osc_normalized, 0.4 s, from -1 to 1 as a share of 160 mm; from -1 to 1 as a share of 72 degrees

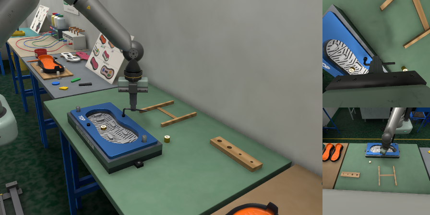R 538 -190 91, 0 0 -100, 85 -53 0, 0. Base. Camera 44 -1019 538, 55 72 -42, 81 -59 4

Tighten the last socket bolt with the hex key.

[-0.415, -0.025, -0.004, 0.000, 0.000, 0.000, 0.99, 0.000, 0.000, 0.000]
